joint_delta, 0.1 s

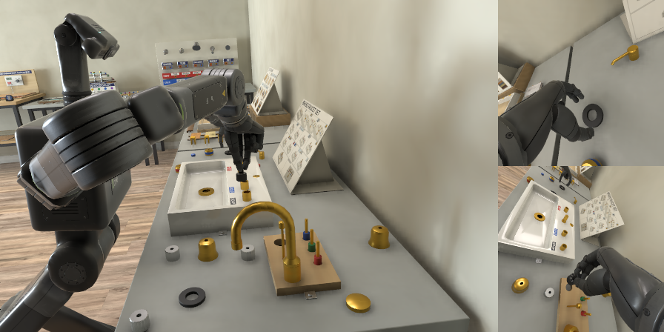R joints 131 52 -105 117 118 -55 -4, 401 -104 246, 0 1 -100, 41 91 1, 1, tips 15 40 124, 24 60 125, 6 52 124, -10 43 56, -22 42 51. L joints 73 82 -74 38 111 -50 -30, 399 800 50, 1 0 -100, -92 -38 -1, 65, tips 15 -7 125, 24 -86 126, 6 -86 126, -10 -40 66, -21 -39 60. Torso joints 239. Base. Camera 361 -895 519, 7 94 -33, 99 -10 -6

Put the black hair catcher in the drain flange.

R478426509515476547540499t502511496i498489496m500499499r500500500l501499501 L500500500500500500500499t500500500i500500500m500500500r500500499l500500500
